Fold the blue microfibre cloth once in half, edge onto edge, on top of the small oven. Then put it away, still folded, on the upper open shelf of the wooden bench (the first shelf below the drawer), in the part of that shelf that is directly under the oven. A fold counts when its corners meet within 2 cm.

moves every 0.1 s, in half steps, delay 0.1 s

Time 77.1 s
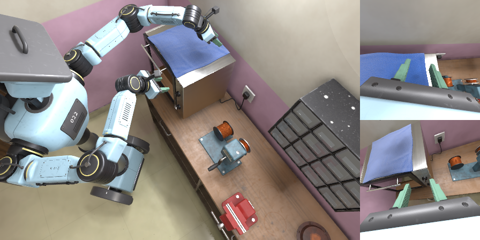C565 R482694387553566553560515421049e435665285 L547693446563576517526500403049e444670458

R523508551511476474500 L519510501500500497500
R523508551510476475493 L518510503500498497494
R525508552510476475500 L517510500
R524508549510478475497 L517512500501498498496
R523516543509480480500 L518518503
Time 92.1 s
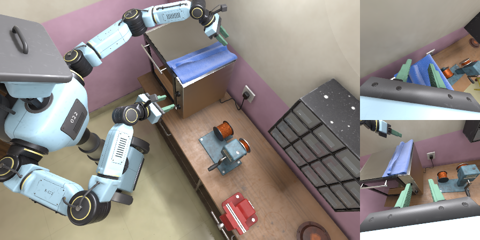C565 R487686352564556552560507420044e428668253 L557696448568571482475499403044e446674456

R494492391488522514500 L499502494498524496500
R494492391488520514500 L499504492500524497500
R494490391490520515500 L499502492500524497500
R494490388490522515500 L500502493500524497500
R493490389488522514500 L499504494498522499500
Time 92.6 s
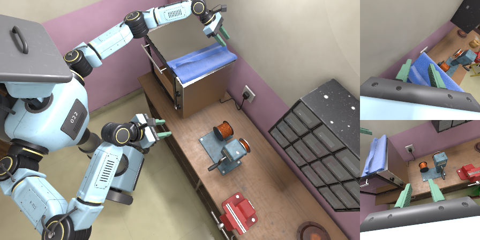C565 R485683321565569533541504409044e417663237 L556696446564568465454499411044e449675453

R491492391488522514500 L498504496500522500500
R491492391490522515500 L498506496501520498500
R487494390493522517500 L501510496500516497500
R481496391496524517500 L501520498501510498500
R479498392496526517500 L502526501
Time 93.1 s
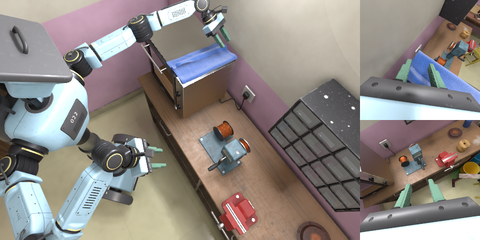C565 R481681291559579514521502402044e405661226 L556699445559567455440500420044e454675446

R476500392497528518500 L500530503500500500500
R475500394499528519500e458494473 L502532501
R475500397497526518500e460492477 L502530501
R476500399497526518500e467496481 L502528501
R478502416498522516500e470492486 L502524501
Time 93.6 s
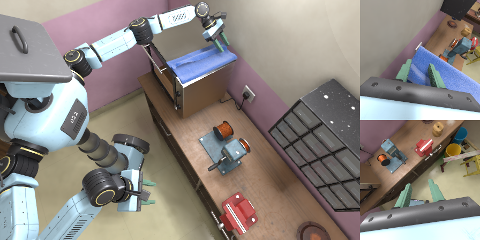C565 R474681262547588499495501400044e394660219 L556707446559567455439500420044e453679447

R484500442497516510500 L502518501
R493498468498508506500 L502510501
R496500488
R500502497500502500500
hold
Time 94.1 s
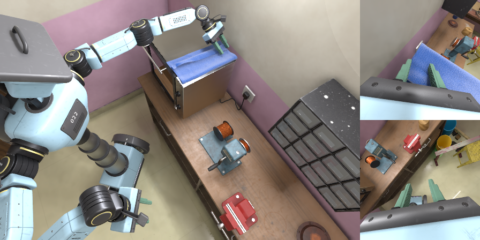C565 R472681253542591495487500401044e391659218 L557710446559567455440500420044e454680447

hold
L497500498500504500510
L491500491500508500533
L485500487500512500500
L479500488500514500521
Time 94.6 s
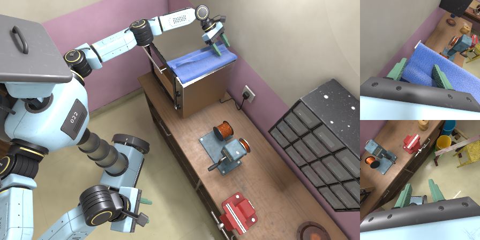C565 R472681253542591495487500401044e391659218 L555710444556567452435500424077e453681448

L477498498498514499500
L474496509498512499500
L473496525
L473498535499504502500
L474496540
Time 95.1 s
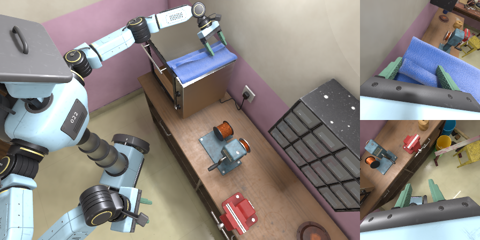C565 R472681253542591495487500401044e391659218 L548709448552567447429500430088e449681453

L475492539
L477486540
L481480538
L485472531502498501500
L492464521
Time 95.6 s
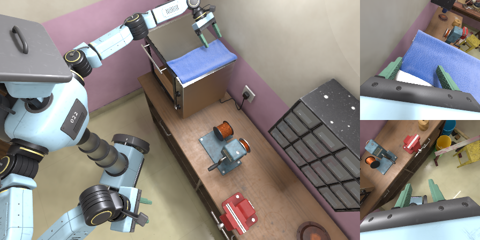C565 R472681253542591495487500401044e391659218 L542704458552567447429499430088e447679456

L497468515500498500500
L499478509500498500500
hold
L500498500
hold
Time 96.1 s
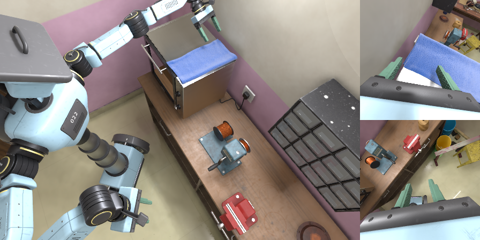C565 R472681253542591495487500401044e391659218 L541699461552567448430500429088e448675455

hold
L506502495500498500494
L512504486500498500479
L523508475501496498500
L530510468501494498483
L533512464500494500500
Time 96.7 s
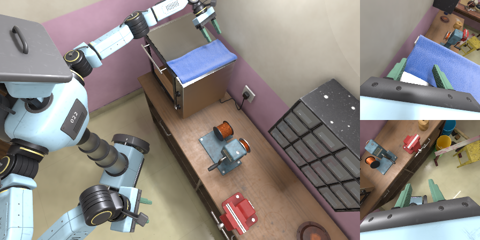C565 R472681253542591495487500401044e391659218 L545701457554567449432500427061e449677454

L535512464498494499491
L531518466500494500500
L527522472500494500500
L519526479
L513526485500498500500
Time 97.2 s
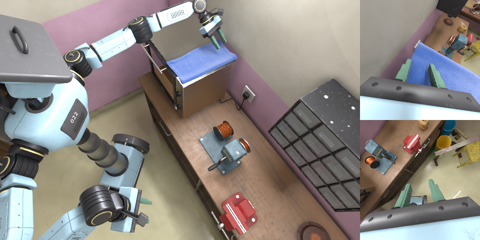C565 R472681253542591495487500401044e391659218 L553706448557567452435500424045e453679448

L509520491
L506514495500498500500
hold
hold
L500500500
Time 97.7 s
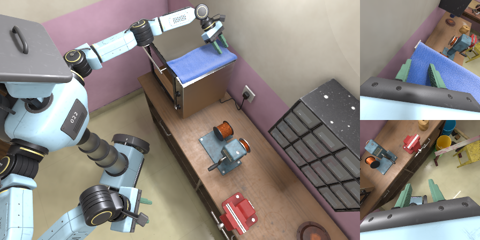C565 R472681253542591495487500401044e391659218 L555710446557567453437500423045e454681447

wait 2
L500504500
L500506500
L500508500
L500508500
L500508500
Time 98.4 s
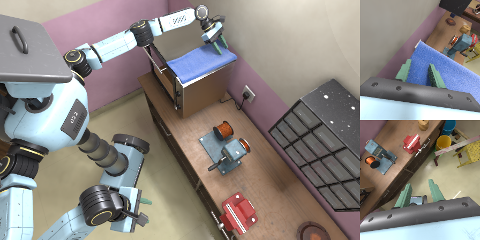C565 R472681253542591495487500401044e391659218 L555711446557567453437500423045e454681447

L500508500
L500508500
L500508500
hold
L500508500
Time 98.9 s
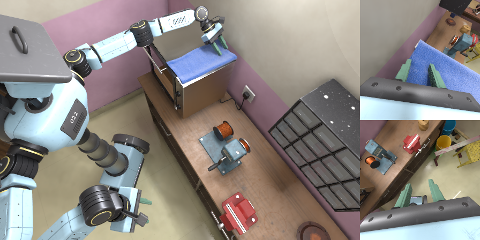C565 R472681253542591495487500401044e391659218 L555712446558566453437500423045e453682448

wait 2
L500508500502500501490
L500508500502500501490
L500510500502500501490
hold
L500510500500500503490
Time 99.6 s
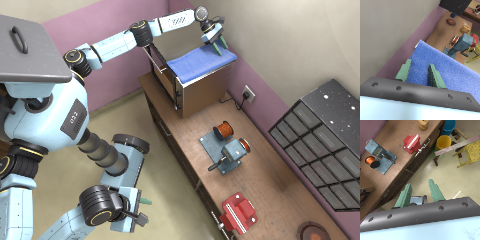C565 R472681253542591495487500401044e391659218 L555712446558566453437501423036e453683448

L500510503500500503490
L500510503502500501490
L500510503502500501490
L500510503502500501490
R502500501 L502510501500500503492
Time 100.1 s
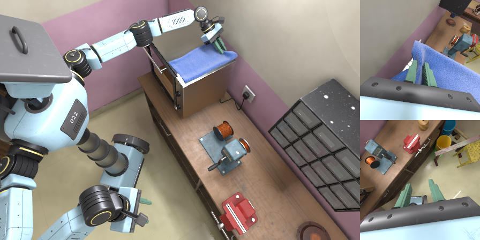C565 R472681253542591495487500401044e391659218 L555712446558566453437501423014e453683448

L502510501500500503493
L502510501502500501495
hold
hold
hold
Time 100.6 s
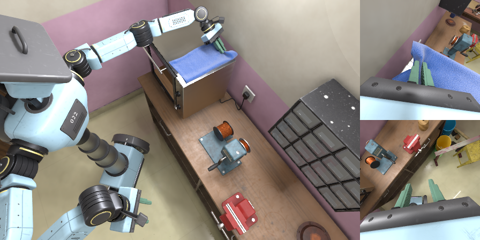C565 R472681253542591495487500401044e391659218 L555712446558566453436501423008e453683448

hold
L498496499
L496488499500498503500
L491468496
L487446491502498501500
L484434491502496501500
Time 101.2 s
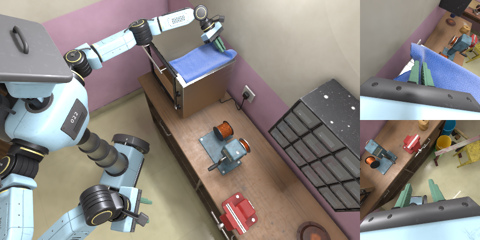C565 R472681253542591495487500401044e391659218 L554707445558567453437500422008e450681452

L481432489499494502500
L474428484499492502500
L468422480500492500500
L459418476500490500500
L454416472500486500500e465472532
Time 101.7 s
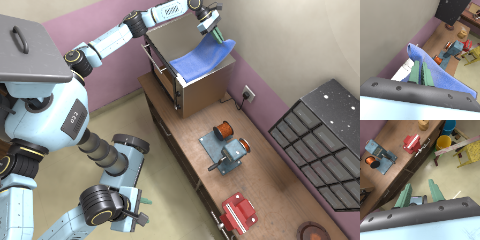C565 R472681253542591495487500401044e391659218 L547687441560568458443500418008e443676460

L452414471500486500500e471474524
L452414471500486500500e481476513
L450416470500486500500
L450418467500488500500
L446428459498488499500
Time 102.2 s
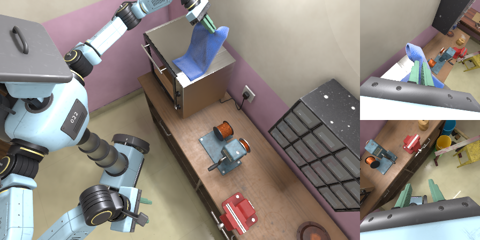C565 R472681253542591495487500401044e391659218 L533663433566568466454501411008e438668464

L441438448498488499500
L436446442498490499500
L432450437498490499500
L433452435498490499500
L434454434500490500500e504468488
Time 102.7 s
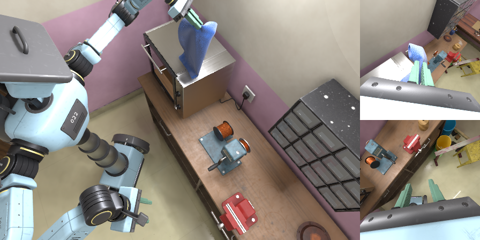C565 R472681253542591495487500401044e391659218 L516647417570566473464500407008e437664463

L434460431500492500500
L437468426500492497500
L446482417500494497500
L453498410498496499500
L458508407498498499500
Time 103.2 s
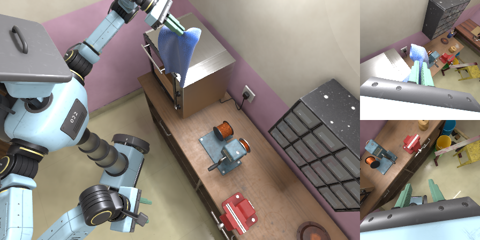C565 R472681253542591495487500401044e391659218 L499638396573564477470500405007e441655457

L459512405e524472459
L459512402498500499500e525468451
L459512402500498497500e526468442
L461516403e528470436
L463520403e527470431
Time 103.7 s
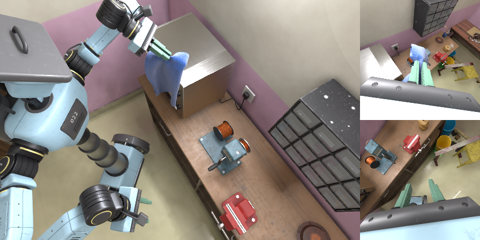C565 R472681253542591495487500401044e391659218 L488642370575563478471500404007e448647442

L471530403498502499500
L477538405
L483544407500502500500
L484546405500504500500
L485548404e518496422
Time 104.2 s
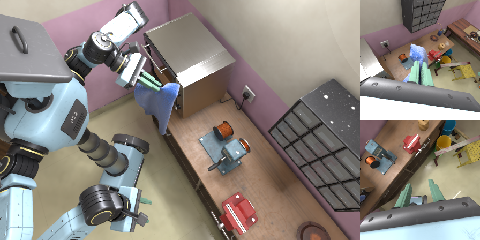C565 R472681253542591495487500401044e391659218 L481651343575562477470501405007e455644421

L485548406500504500500
L485546411
L486542416
L491532437498502499500
L493520461
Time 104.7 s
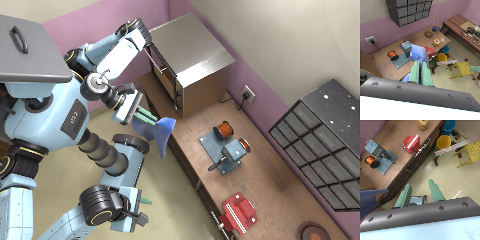C565 R472681253542591495487500401044e391659218 L477664318574563475468500405007e458645401

L497510483
hold
hold
hold
hold
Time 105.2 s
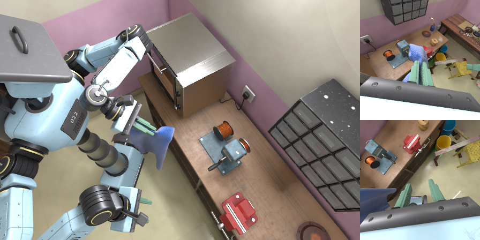C565 R472681253542591495487500401044e391659218 L476666315574562474467500406007e458646398

hold
L500500500
L501506496500502500500
L504514491
L506522487500504500500e509522491
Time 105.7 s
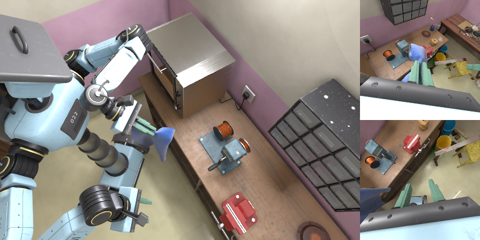C565 R472681253542591495487500401044e391659218 L477667314574562473466500406007e459647398

L510528483500504500500e513530489
L511534478498506499500e515540486
L510540475498508499500e518548486
L510548473498508499500e517556483
L511554471500508497500e515562482
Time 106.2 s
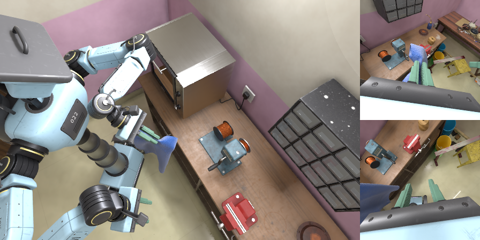C565 R472681253542591495487500401044e391659218 L479676309572562469461500408007e463658394

L509560467500510497500e515576482
L505564465498510499500e512582479
L503568465498510499500e506584477
Re502502501 L501568464498512496500e501594478
L500568466498510496500e495600477
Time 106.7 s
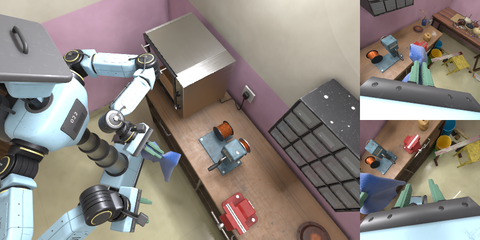C565 R472682253542591495487500401044e391660218 L481694299570560463453500412007e465681388

L496566468498508499500e488602479
L495566472498506499500e479606478
L498564479498504496500e469608481
L500560486498500496500e461606482
L502560497497496498500e453604486
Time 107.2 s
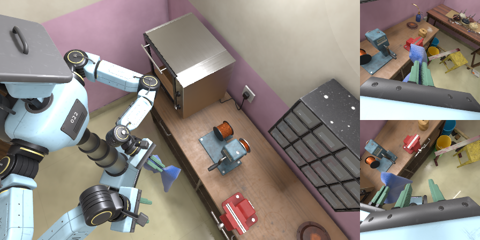C565 R472681253542591495487500401044e391659218 L481712292570558458449500414007e458710382

L503562507497492498500e445602491
L502560514498488496500e437598495
L502560521498486496500e431592498
L501562530500484497500e426586501
L499562536498484499500e421580505
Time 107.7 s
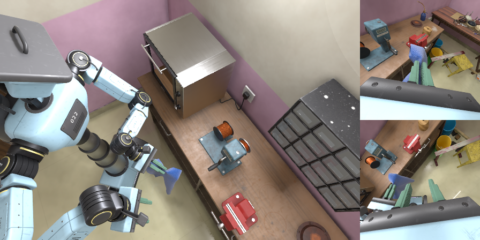C565 R472681253542591495487500401044e391659218 L482730296574557465457500409007e441736381

L498560540497482498500e418572508
L497558542498482496500e415564509
L493558544500482497500e414554510
L491556547500482497500e415546513
L489552546500484497500e418540513
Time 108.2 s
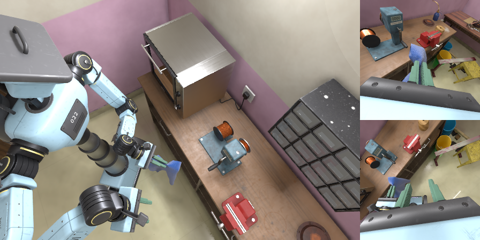C565 R472681253542591495487500401044e391659218 L480747308580555476472499404007e418753384

L488550545500484497500e420532512
L485546546500486500500e423526512
L483542542500488500500e428520512
L484540540500488497500e435514513
L483534537500488497500e442510513
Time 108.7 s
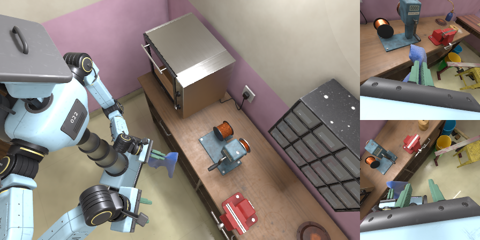C565 R472681253542591495487500401044e391659218 L476760320583554486484500401007e397760388

L484530533500490500500e449508510
L488526528500492500500e457504509
L488520524500494500500e464502509
L490514517501494498500e471502506
L494510513e480502503
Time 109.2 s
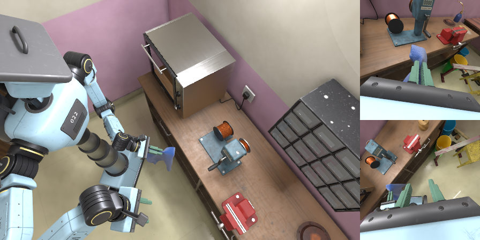C565 R472681253542591495487500401044e391659218 L472767328584553492491500400007e386761391

L495506507500498500500
hold
hold
hold
hold
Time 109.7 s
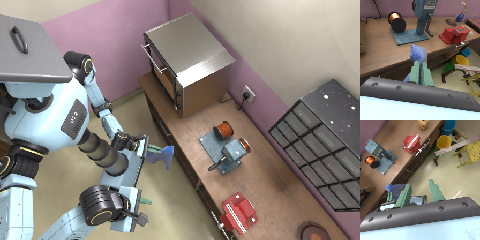C565 R472681253542591495487500401044e391659218 L471768329585553493492500400007e385761391

R500504500 L500504500
R500510500e500510500 L500510500e498510499
R500518500e500518500 L500518500e498518499
R500522500e500524500 L500522500e500526500
R500528500e500528500 L500528500e500530500
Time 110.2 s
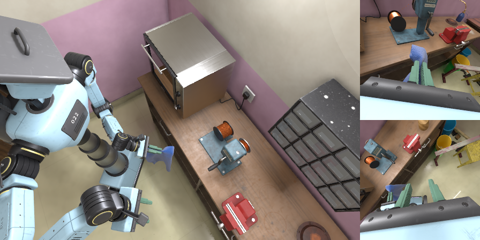C565 R472684253542591495487500401044e391663218 L471771329584553493492500400007e385765391

R500534500e500534500 L502534501e498536499
R500540500e500540500 L500540500e497540500
R500546500e500544500 L500546500e499542502
R500552500e498546499 L500550500e498542503
R500548500e498544499 L500546500e499542502
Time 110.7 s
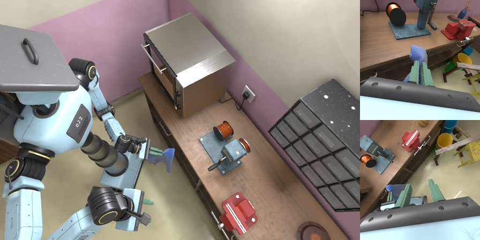C565 R472695253542591495487500401044e391674217 L472782329585553493492500400007e385775391

R500542500e500542500 L500542500e497542500
R500542500e500542500 L500542500e497542500
R500542500e500542500 L500542500e499542502
R501542498e500542500 L500542500e499540502
R500538500e500538500 L500538500e498540499
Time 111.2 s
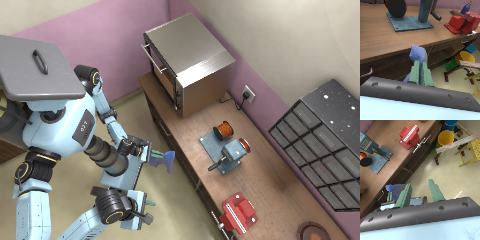C565 R472708253542591495487500401044e391686217 L472794329585553493492500400007e385787392

R500538500e500540500 L499540502e498540499
R500538500e500540500 L499538502e500540500
R500542500e500540500 L500540500e500540500
R500540500e500540500 L501540498e498540499
R500538500e500540500 L500538500e498540499
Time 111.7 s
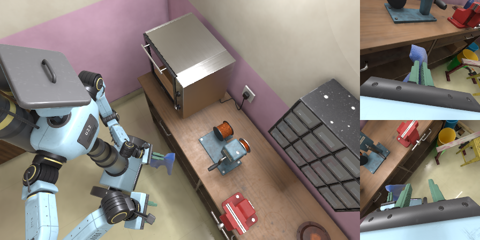C565 R472719253542591495487500401044e391697217 L471806329584553493492500400007e384798392

R500538500e500538500 L500538500e500540500
R500538500e500538500 L500538500e500540500
R500542500e500540500 L500542500e497540500
R500542500e500542500 L500542500e497540500
R500540500e500540500 L500540500e500540500
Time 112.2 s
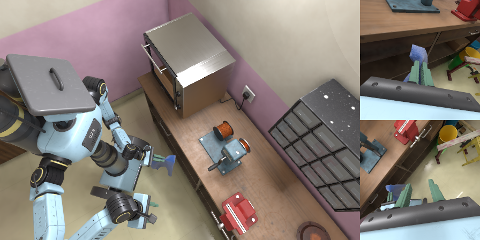C565 R472730253542591495487500401044e391708217 L471817329585553493492500400007e384809392

R500538500e500540500 L500538500e500540500
R500538500e500540500 L500538500e498540499
R500538500e500540500 L500538500e498540499
R500538500e500538500 L500538500e500540500
R500542500e500540500 L500540500e499540502
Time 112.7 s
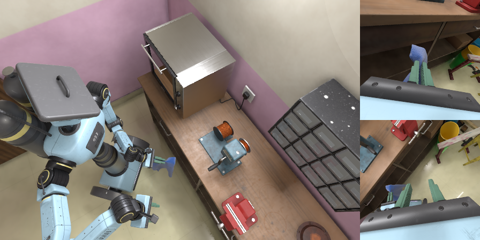C565 R472741253542591495487500401044e391719217 L471828329585553493492500400007e385820392

R500542500e500540500 L500540500e497540500
R500538500e500538500 L500538503e498540499
R500538500e500540500 L500538500e500540500
R500538500e500540500 L500538500e500540500
R500540500e500540500 L500540500e498540499
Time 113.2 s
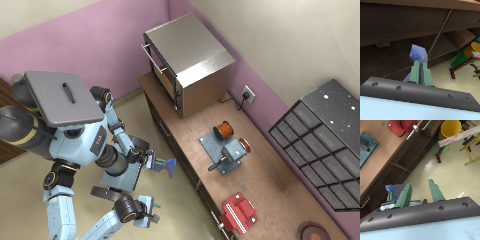C565 R472752253542591495487500401044e391730217 L471839329584553493492500400007e385831392

R500540500e500540500 L500540500e498540499
R500540500e500540500 L500540500e500540500
R500542500e500540500 L500540500e500540500
R500540500e500540500 L500540500e498540499
R500538500e500540500 L500538500e498540499
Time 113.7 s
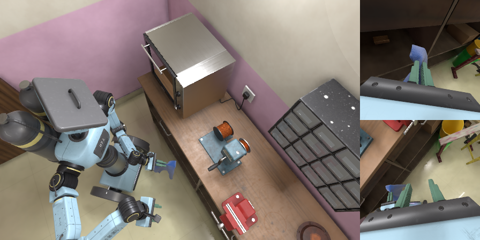C565 R472763253542591495487500401044e391741217 L472850329585553493492500400007e385842392

R500540500e500540500 L500540500e500540500
R500540500e500540500 L500540500e499540502
R500538500e500538500 L500538500e498540499
R500538500e500538500 L500538500e498540499
R500536500e500538500 L499536502e500540500
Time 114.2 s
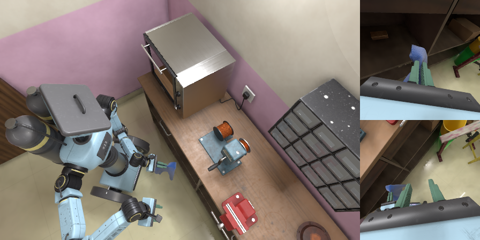C565 R472774253542591495487500401044e391752217 L472861329585553493492500400007e384853391

R500532500e502536501 L500532500e501540498
R500526500e502532501 L500524500e501536496
R500520500e502522501 L500518500e500524497
R499512502e500512500 L500512500e500512500
Le500504500
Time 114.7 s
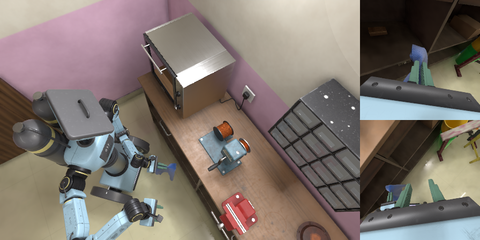C565 R472781253542591495487500401044e391759218 L471868329585553493492500400007e385861391

hold
hold
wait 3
L498502516500498497500
L495504535499498494500
L488506562498498489500
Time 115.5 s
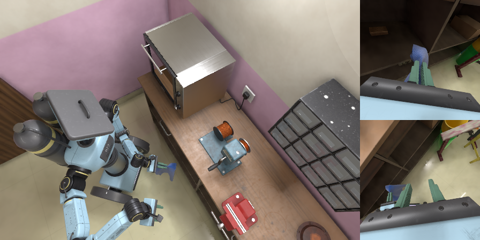C565 R472781253542591495487500401044e391759218 L471868333586551494492500400007e383861395

L484506584499496484500
R500500500 L481508599500494483500
L482510602500494483500
L480510604498496482500e461476607
L480508604498496482500e465468605
